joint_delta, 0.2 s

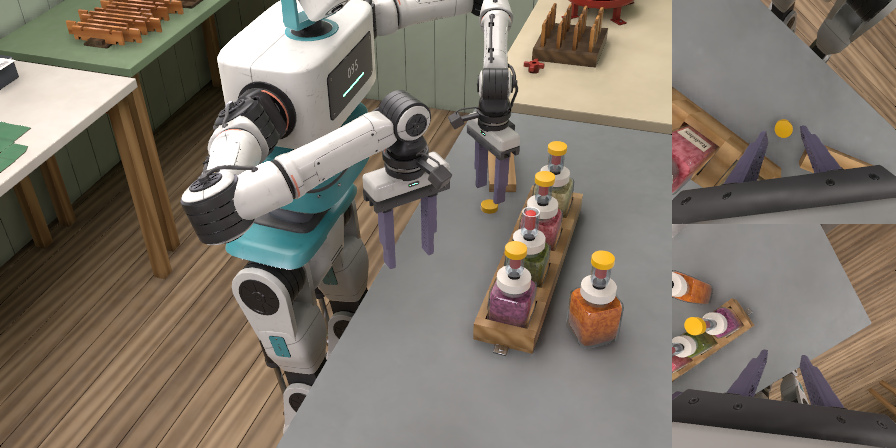R joints 117 68 -98 119 -73 100 -86, 367 -300 238, 0 0 -100, -66 -75 0, 60. L joints 91 45 -105 119 84 -77 -56, 380 170 52, 0 0 -100, -75 66 0, 60. Torso joints 405. Base. Camera 744 -1269 1096, -37 71 -61, 91 41 -8

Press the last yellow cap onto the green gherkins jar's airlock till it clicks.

L493499496497491506501500 B500500500
